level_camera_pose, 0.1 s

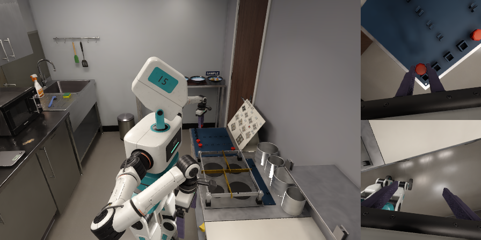R 22 735 565, 0 100 0, -35 0 -94, 128. L 178 987 1729, 0 100 0, -53 0 -85, 31. Base. Camera 1046, 0 47 88, 100 1 0
R506684391500600500465500406128 L545747682500600500447500415031 B500500500

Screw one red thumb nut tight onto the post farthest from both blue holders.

L544737682500600500451500413021
